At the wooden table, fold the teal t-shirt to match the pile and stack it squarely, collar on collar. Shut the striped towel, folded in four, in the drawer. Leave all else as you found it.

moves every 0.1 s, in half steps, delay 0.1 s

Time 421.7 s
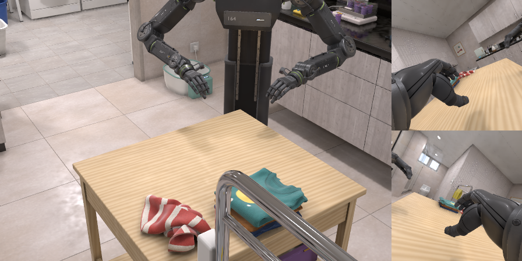C530 R504706675546569444514432428052t512507605i518571605m503571605r490572603l476574592e442685779 L565706666442569457532568566052t512493604i518429605m503429605r489428602l476427592e648691754

B504430558
B504431557
B504432557
B504434556
B504435554
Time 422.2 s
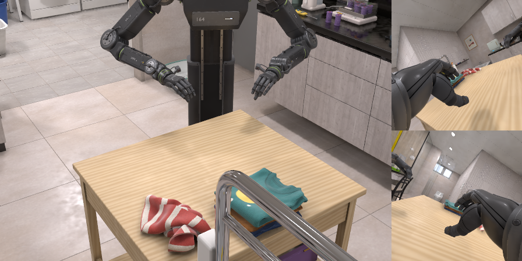C530 R490706668557569456530432432052t512507605i518571605m503571605r490572603l476574592e407685756 L551706673453569445517568572052t512493604i518429605m503429605r489428602l476427592e613691778

B504437552
B504440550
B503442548
B503444546
B503447544
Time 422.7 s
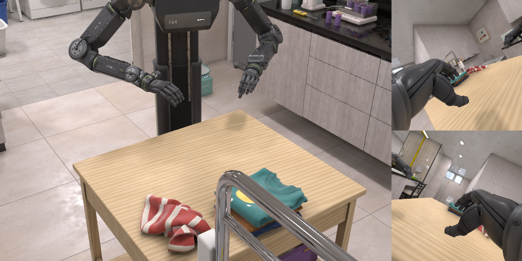C530 R479706659565569468542433440052t512507605i518571605m503571605r490572603l476574592e380685729 L538706676464569437502568574052t512493604i518429605m503429605r489428602l476427592e578691791

B502450541
B502453539
B502457536
B502460533
B501464530
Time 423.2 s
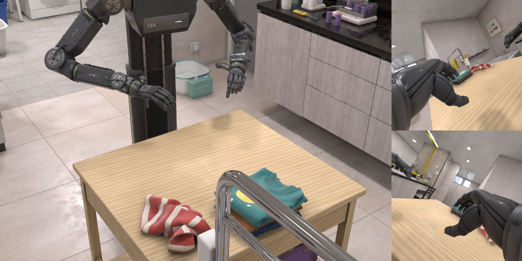C530 R471706651569569478551432447052t512507605i518571605m503571605r490572603l476574592e363685705 L527706677475569433491568573052t512493604i518429605m503429605r489428602l476427592e549691797

B501467528
B501471524
B501475521
B501479517
B500483514
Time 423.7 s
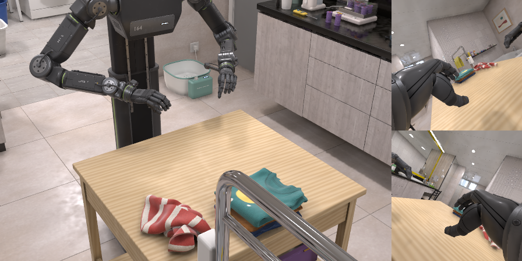C530 R467706645571569486556432452052t512507605i518571605m503571605r490572603l476574592e354685688 L520706677482569430483568572052t512493604i518429605m503429605r489428602l476427592e530691798

B500488510
B500492507
B500496504
B502496501
B508489500
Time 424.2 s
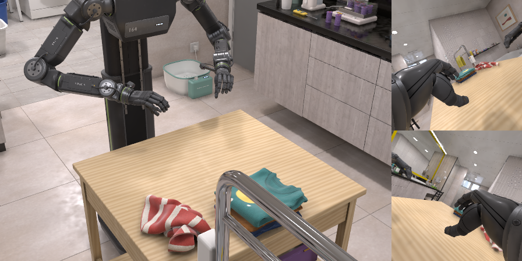C530 R466706643571569488558433454052t512507605i518571605m503571605r490572603l476574592e351685682 L518706676484569430481568571052t512493604i518429605m503429605r489428602l476427592e523691798

B515478500
B521467500
B526459499
B531453499
B533450500
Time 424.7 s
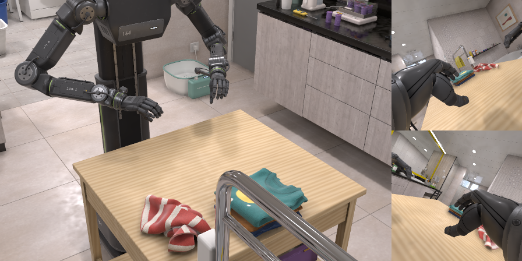C530 R459706629571569488558432455052t512507605i518571605m503571605r490572603l476574592e344685667 L512706662484569430481568571052t512493604i518429605m503429605r489428602l476427592e516691783

B534449500
B533451500
B530455500
B525461500
B520469500
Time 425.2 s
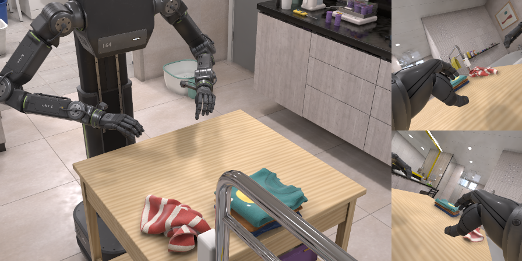C530 R447706601571569488558433454052t512507605i518571605m503571605r490572603l476574592e331685637 L499706634484569430481568571052t512493604i518429605m503429605r489428602l476427592e503691754

B513480500
B506491500
hold
hold
hold
